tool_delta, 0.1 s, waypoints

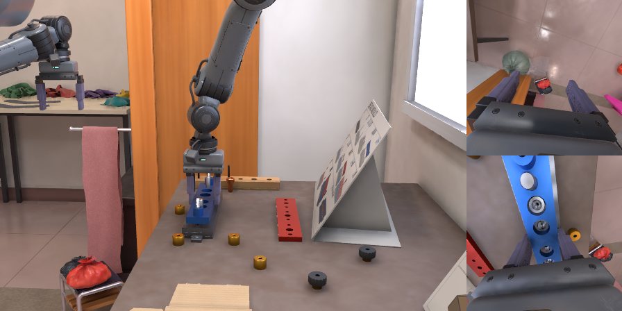R -72 418 1189, 0 100 0, -100 0 6, 52. L -482 217 1406, 0 100 0, -100 0 -5, 94. Base. Camera 466, 0 25 97, 100 0 0

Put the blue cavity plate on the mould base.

R500500504501500500490 L500500500 B500500500
